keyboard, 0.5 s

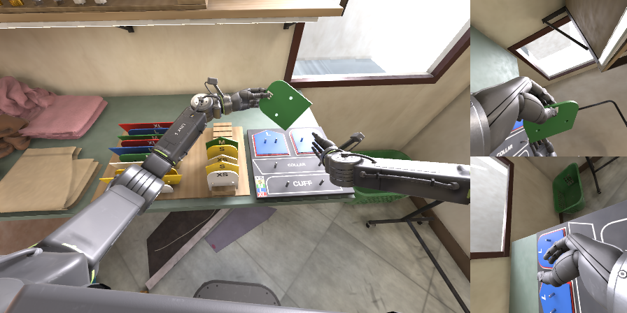R 280 448 446, -36 8 93, 68 70 20, 24, tips 13 21 105, 18 58 105, 3 58 105, -11 58 102, -23 60 92. L 97 320 500, 91 -24 -34, -40 -26 -88, 0, tips 13 -34 104, 20 -44 105, 5 -44 104, -8 -35 47, -18 -35 43. Base. Head 4 51. Camera 587, 0 78 63, 100 0 0

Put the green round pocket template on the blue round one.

R> a15 r17 s12 i16 q10 l7 x1
